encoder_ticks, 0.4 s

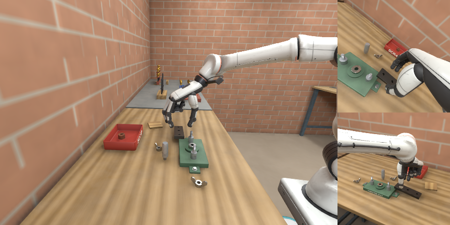R joints 23 8 96 18 58 -67, 643 -124 925, 2 7 -100, 97 23 3, 63, tips 22 25 176, 34 109 178, 9 108 178, -14 57 93, -30 56 85. Torso joints 305. Base. Camera 592 552 1223, 15 -93 -35, -99 -16 2
2312,2136,3143,2249,2711,1286,63,22,25,176,34,109,178,9,108,178,-14,57,93,-30,56,85,305,0,0,2048

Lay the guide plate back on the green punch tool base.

2338,2178,3106,2246,2728,1344,60,21,26,176,34,106,178,9,106,178,-14,57,94,-30,56,84,305,0,0,2048
